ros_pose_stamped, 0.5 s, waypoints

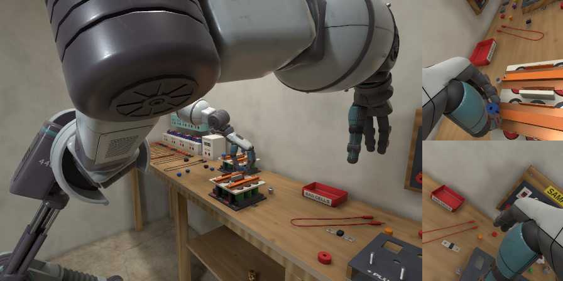R 582 -637 312, 0 0 -100, 100 0 0, 119, tips 21 -14 152, 30 130 154, 6 130 155. L 700 -106 113, 1 0 -100, -54 84 0, 16, tips 22 -39 153, 33 -76 154, 9 -75 154. Base. Camera -54 -834 464, 60 77 -20, 78 -62 -3
right_pose: {position: {x: 0.5820, y: -0.6368, z: 0.3118}, orientation: {x: 0.707, y: 0.707, z: 0.001, w: 0.000}}
right_gripper: {position: 0.1190}
right_thumb: {thumb_x: 0.0213, thumb_y: -0.0136, thumb_z: 0.1519}
right_index: {index_x: 0.0299, index_y: 0.1296, index_z: 0.1536}
right_middle: {middle_x: 0.0057, middle_y: 0.1303, middle_z: 0.1545}
left_pose: {position: {x: 0.7000, y: -0.1060, z: 0.1135}, orientation: {x: -0.284, y: 0.959, z: 0.001, w: 0.006}}
left_gripper: {position: 0.0163}
left_thumb: {thumb_x: 0.0220, thumb_y: -0.0389, thumb_z: 0.1525}
left_index: {index_x: 0.0335, index_y: -0.0759, index_z: 0.1538}
left_middle: {middle_x: 0.0092, middle_y: -0.0754, middle_z: 0.1544}
base: {forward: 0.0000, left: 0.0000, turn_left: 0.000}

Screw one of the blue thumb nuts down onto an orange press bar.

right_pose: {position: {x: 0.5826, y: -0.6366, z: 0.3117}, orientation: {x: 0.707, y: 0.707, z: 0.000, w: 0.000}}
right_middle: {middle_x: 0.0057, middle_y: 0.1302, middle_z: 0.1545}
left_pose: {position: {x: 0.7015, y: -0.1071, z: 0.1126}, orientation: {x: 0.037, y: 0.999, z: -0.001, w: 0.001}}
left_gripper: {position: 0.0016}
left_thumb: {thumb_x: 0.0226, thumb_y: -0.0508, thumb_z: 0.1492}
left_index: {index_x: 0.0335, index_y: -0.0720, index_z: 0.1528}
left_middle: {middle_x: 0.0089, middle_y: -0.0693, middle_z: 0.1522}
base: {forward: 0.0000, left: 0.0001, turn_left: 0.000}
